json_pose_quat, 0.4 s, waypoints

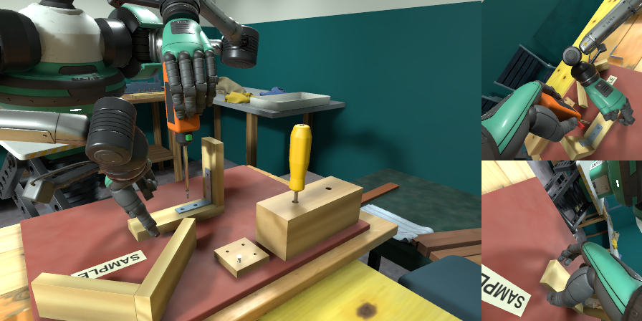R 446 -101 35, 11 35 -93, -95 31 0, 62, tips 15 8 125, 24 85 126, 6 85 125, -10 40 66, -21 39 59. L 487 -39 225, 0 3 -100, -76 65 2, 32, tips 29 -27 123, 18 -77 125, 3 -71 125, -12 -68 122, -28 -71 109. Base. Camera 862 -392 312, -55 76 -33, 81 59 0
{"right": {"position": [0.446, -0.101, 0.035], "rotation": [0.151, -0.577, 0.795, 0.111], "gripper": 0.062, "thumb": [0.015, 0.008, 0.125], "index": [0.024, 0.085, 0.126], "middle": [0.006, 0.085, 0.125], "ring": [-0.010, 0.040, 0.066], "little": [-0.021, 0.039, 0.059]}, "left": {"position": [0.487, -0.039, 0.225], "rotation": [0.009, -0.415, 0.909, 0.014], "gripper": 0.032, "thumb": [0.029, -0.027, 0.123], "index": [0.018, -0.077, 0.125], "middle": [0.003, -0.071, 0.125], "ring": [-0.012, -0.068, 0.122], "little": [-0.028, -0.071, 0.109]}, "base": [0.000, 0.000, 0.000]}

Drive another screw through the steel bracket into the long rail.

{"right": {"position": [0.445, -0.101, 0.035], "rotation": [0.156, -0.576, 0.795, 0.114], "index": [0.024, 0.086, 0.126]}, "left": {"position": [0.468, -0.036, 0.203], "rotation": [0.006, -0.416, 0.909, 0.018], "gripper": 0.017, "thumb": [0.025, -0.066, 0.104], "index": [0.019, -0.053, 0.119], "middle": [0.005, -0.056, 0.119], "ring": [-0.013, -0.069, 0.121]}, "base": [0.000, 0.001, 0.001]}
